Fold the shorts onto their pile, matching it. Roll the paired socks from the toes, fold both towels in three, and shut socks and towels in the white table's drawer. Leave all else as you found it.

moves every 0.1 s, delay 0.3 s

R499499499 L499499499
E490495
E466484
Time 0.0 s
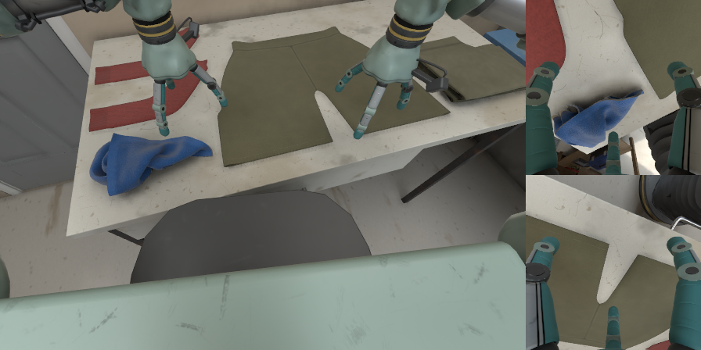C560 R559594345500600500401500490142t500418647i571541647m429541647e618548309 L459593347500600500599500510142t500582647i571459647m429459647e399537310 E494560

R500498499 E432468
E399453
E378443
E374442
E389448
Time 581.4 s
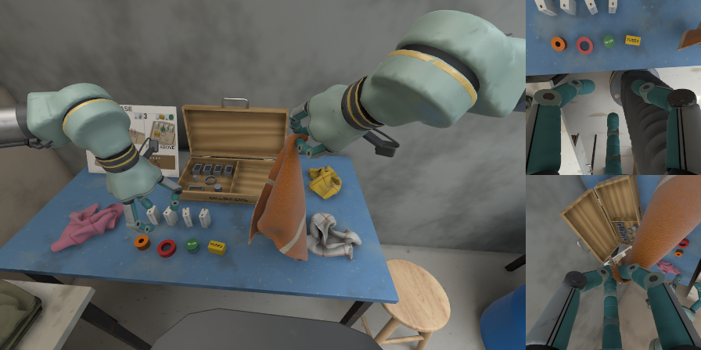C542 R520559343469567568419519445001t500494646i508509647m492499646e607532300 L443602331506600506592492538056t500536647i531482646m469481646e377539296 E506542

hold
L500497499
hold
hold
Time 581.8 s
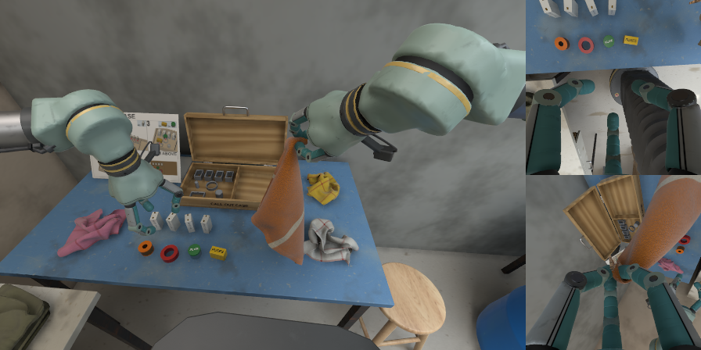C542 R520561343469567568419519445001t500494646i508509647m492499646e607532300 L443604331506600506592492538056t500536647i531482646m469481646e377539296 E506542

hold
hold
hold
hold
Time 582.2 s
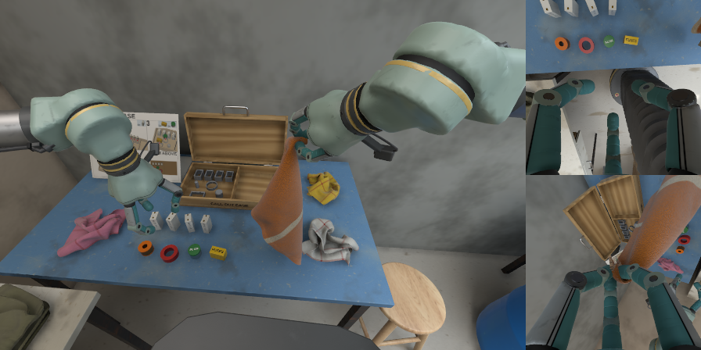C542 R520561343469567568419519445001t500494646i508509647m492499646e607532300 L442604331506600506592492538056t500536647i531482646m469481646e376538296 E506542

hold
hold
hold
hold
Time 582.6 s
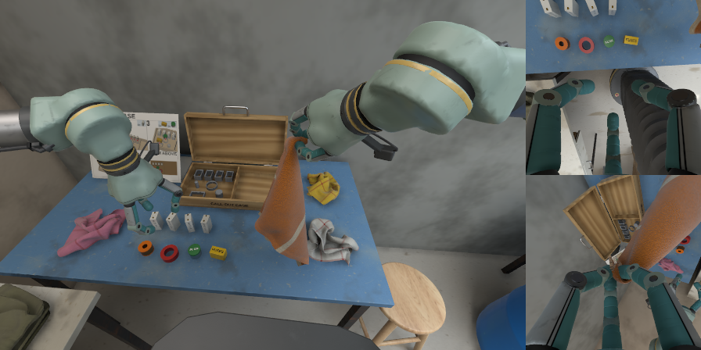C542 R520561343469567568419519445001t500494646i508509647m492499646e607531300 L442604331506600506592492538056t500536647i531482646m469481646e376538296 E506542

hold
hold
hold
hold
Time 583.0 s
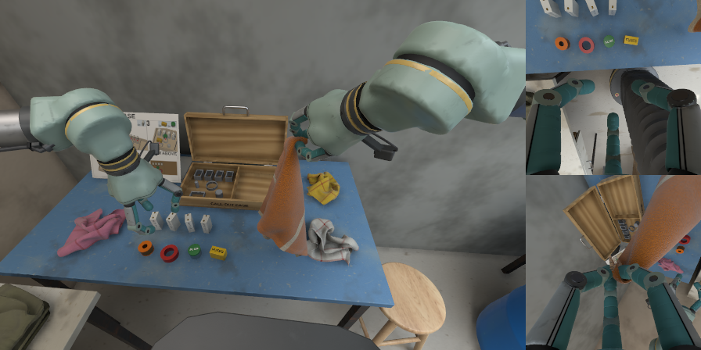C542 R520561343469567568419519445001t500494646i508509647m492499646e607531300 L442604331506600506592492538056t500536647i531482646m469481646e376538296 E506542

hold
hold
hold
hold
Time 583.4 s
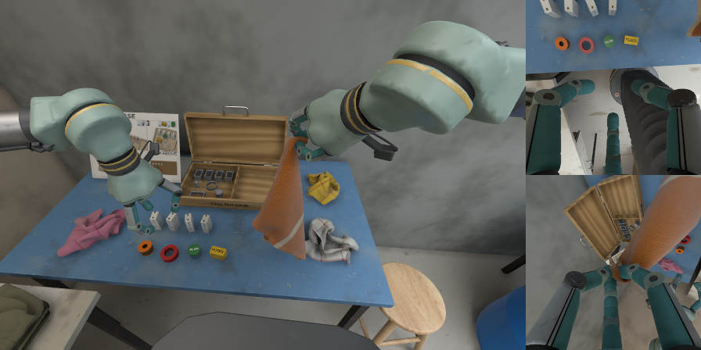C542 R520561343469567568419519445001t500494646i508509647m492499646e607531300 L442603331506600506592492538056t500536647i531482646m469481646e376538296 E506542

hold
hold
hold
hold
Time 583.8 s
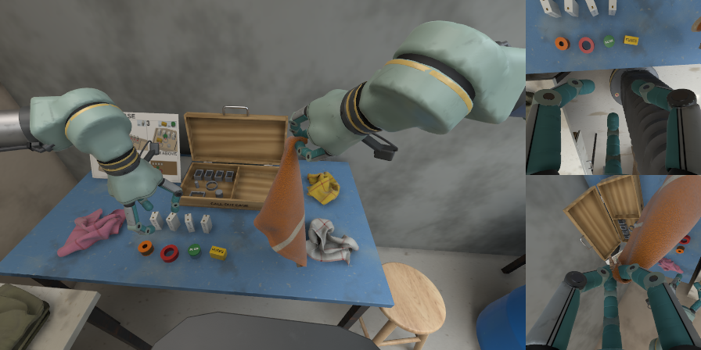C542 R520561343469567568419519445001t500494646i508509647m492499646e607531300 L442603331506600506592492538056t500536647i531482646m469481646e376538296 E506542

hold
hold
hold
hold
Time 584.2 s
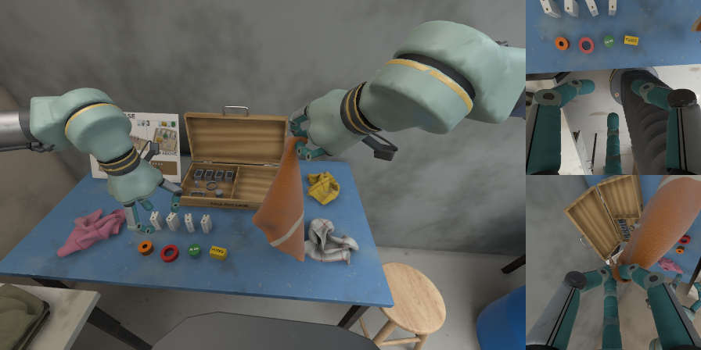C542 R520561343469567568419519445001t500494646i508509647m492499646e607531300 L442603331506600506592492538056t500536647i531482646m469481646e376538296 E506542

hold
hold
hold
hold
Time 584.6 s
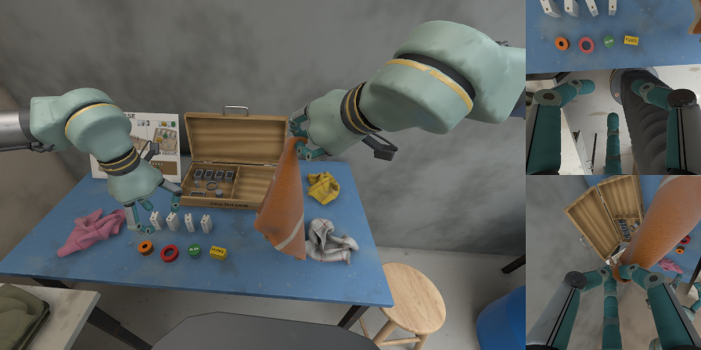C542 R520561343469567568419519445001t500494646i508509647m492499646e607531300 L442603331506600506592492538056t500536647i531482646m469481646e376538296 E506542

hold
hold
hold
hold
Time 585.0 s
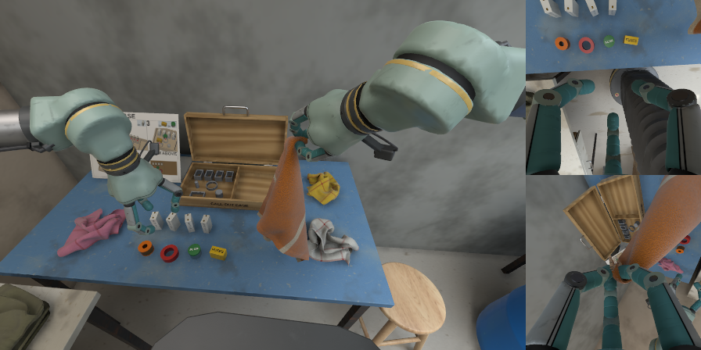C542 R520561343469567568419519445001t500494646i508509647m492499646e607531300 L442603331506600506592492538056t500536647i531482646m469481646e376538296 E506542

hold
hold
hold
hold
